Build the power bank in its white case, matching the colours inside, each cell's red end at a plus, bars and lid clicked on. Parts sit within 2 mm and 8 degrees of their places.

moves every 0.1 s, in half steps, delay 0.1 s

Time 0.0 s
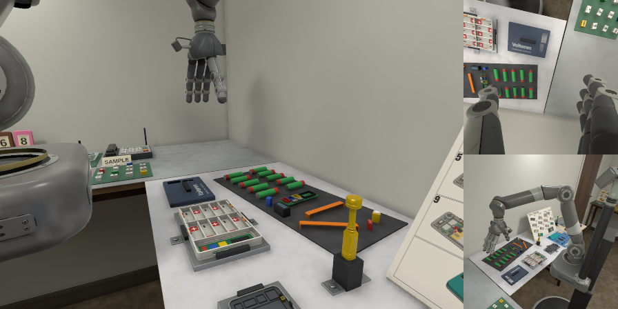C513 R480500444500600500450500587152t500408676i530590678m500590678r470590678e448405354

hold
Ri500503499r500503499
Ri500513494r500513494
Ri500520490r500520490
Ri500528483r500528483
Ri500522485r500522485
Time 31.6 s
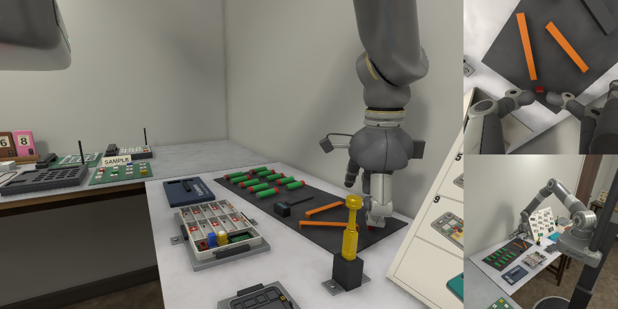C513 R565559360501600505534495594018t500478658i530625657m500520660r470622660e515411325

Rr500503497
R500500498
hold
Rr500503497
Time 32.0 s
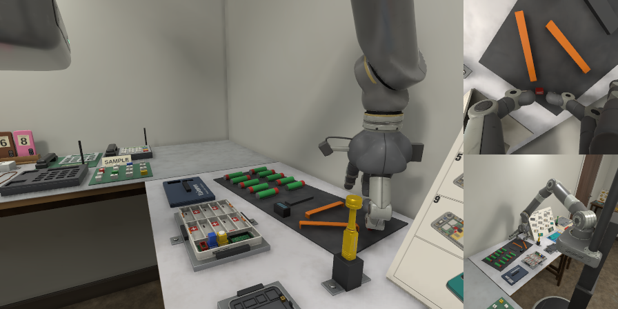C513 R565560360502600505535495594018t500478658i530625657m500520660r470621661e515411325

R500506500
R500512498500498500500
R500512498r500503497
R500508500
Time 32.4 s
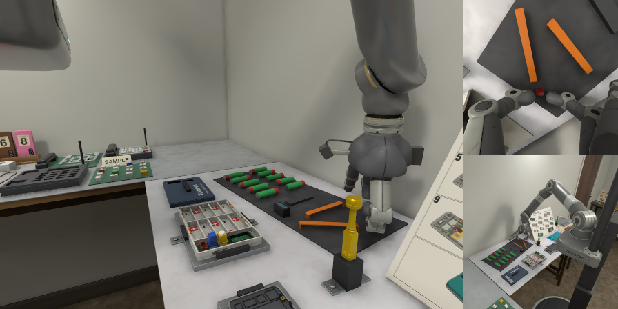C513 R566562360502600505534495594018t500478658i530625657m500520660r470619662e515413325

Rr500503497
Rr500503497
R500500500r500503497
Rr500503497
Rt500504500m500496500r500508493
Rt500505500m500495500
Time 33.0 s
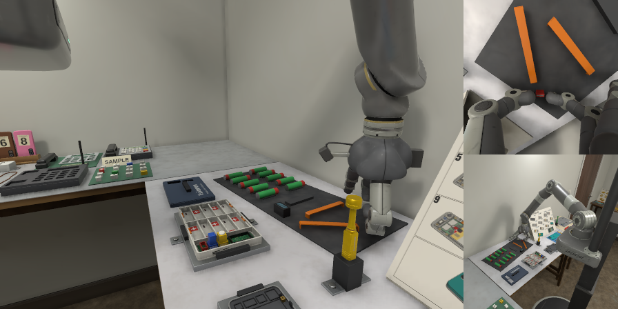C513 R565562360502600505534495594018t500478658i530625657m500520660r470616664e515413326

Rm500495500
Rt500504500m500495500
Rt500499500m500499500
Rt500500499i500496503m500496498r500501499
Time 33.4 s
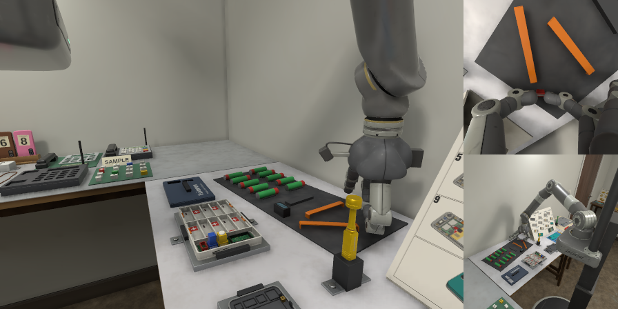C513 R566562360502600505534495594010t500482658i530625657m500515661r470622660e515413326

Rt500501498i500493506m500495497r500496503
R500500500t500503498i500493506m500495497r500493505
R500496500t500503499i500492506r500494505
R500490500i500492506r500497502
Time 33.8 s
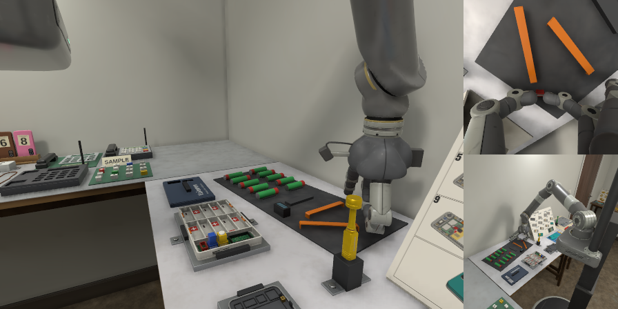C513 R565562360502600505534495594009t500482657i530618663m500514659r470613667e515413326

R500480500i500492506
R496462499i500492505m500496499r500499500
R490448498i500493505r500497502
R475456493i500495503r500494503
